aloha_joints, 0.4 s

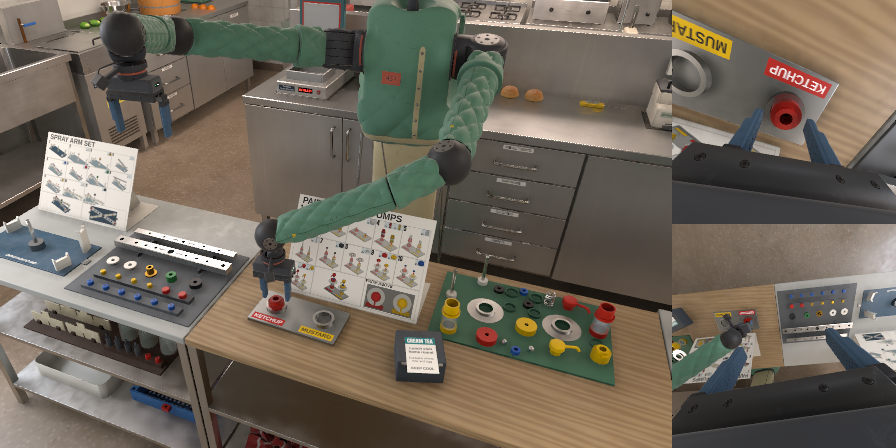R joints 108 56 -93 79 97 -103 24, 863 -517 584, 0 0 -100, 0 -100 0, 110. L joints 78 -3 -108 67 85 -69 73, 776 -262 63, 0 1 -100, 0 -100 -1, 58. Torso joints 776. Base. Camera 1820 171 1044, -81 -20 -55, -24 97 0
[1.360, -0.058, -1.893, 1.168, 1.476, -1.205, 1.282, 0.52, 1.877, 0.977, -1.620, 1.380, 1.693, -1.798, 0.411, 1.00, 0.776, 0.000, 0.000, 0.000]

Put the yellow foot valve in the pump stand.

[1.430, 0.088, -1.872, 1.358, 1.483, -1.235, 1.311, 0.58, 1.877, 0.977, -1.620, 1.380, 1.692, -1.797, 0.412, 1.00, 0.776, 0.000, 0.000, 0.000]
